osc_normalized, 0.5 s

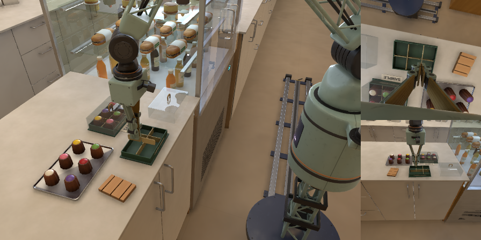R 709 332 80, 0 0 -100, -5 100 0, 0. Base. Camera 282 1014 748, 27 -74 -61, -94 -35 1

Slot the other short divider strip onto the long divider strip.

[0.003, -0.012, -0.063, 0.009, 0.006, -0.010, 1.00, 0.000, 0.000, 0.000]
